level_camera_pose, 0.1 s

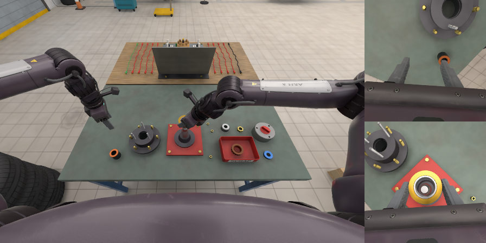R 14 500 350, -40 85 33, 64 0 77, 61. L -335 495 341, 0 100 -1, 45 -1 -89, 60. Base. Head 0 55. Camera 684, 0 82 57, 100 0 0
R503625337460585533564500577061 L416624335500600499545499411060 B500500500 E500500

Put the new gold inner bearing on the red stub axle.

R503624336460585533564500577051 L416623334500600500545500411060 E501500
